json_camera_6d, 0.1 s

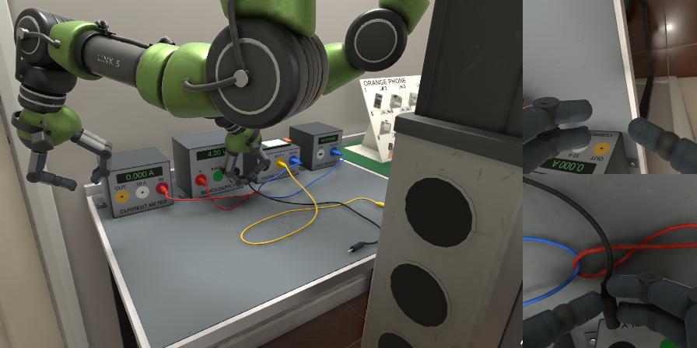R -38 22 866, 3 92 40, -89 21 -41, 5, tips 0 -13 128, 12 7 131, -12 11 130. L -303 18 602, 26 82 52, -92 37 -12, 26, tips 0 22 129, 12 -21 130, -12 -21 131. Base. Camera 392, 1 -93 -38
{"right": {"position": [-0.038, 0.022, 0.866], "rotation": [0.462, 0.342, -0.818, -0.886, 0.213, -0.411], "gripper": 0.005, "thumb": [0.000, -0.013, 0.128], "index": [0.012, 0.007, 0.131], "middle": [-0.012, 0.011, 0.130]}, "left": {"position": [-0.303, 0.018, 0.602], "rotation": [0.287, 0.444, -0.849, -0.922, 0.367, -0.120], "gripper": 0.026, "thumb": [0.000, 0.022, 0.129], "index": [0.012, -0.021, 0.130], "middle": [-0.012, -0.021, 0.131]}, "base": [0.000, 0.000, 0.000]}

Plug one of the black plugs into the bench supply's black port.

{"right": {"position": [-0.044, 0.018, 0.872], "rotation": [0.454, 0.343, -0.822, -0.890, 0.211, -0.404], "gripper": 0.000, "thumb": [0.000, -0.003, 0.122], "index": [0.012, -0.002, 0.126], "middle": [-0.012, 0.002, 0.126]}, "left": {"position": [-0.303, 0.018, 0.602], "rotation": [0.287, 0.444, -0.849, -0.923, 0.366, -0.120], "gripper": 0.027, "thumb": [0.000, 0.022, 0.130], "index": [0.012, -0.021, 0.130], "middle": [-0.012, -0.021, 0.131]}, "base": [0.000, 0.000, 0.000]}
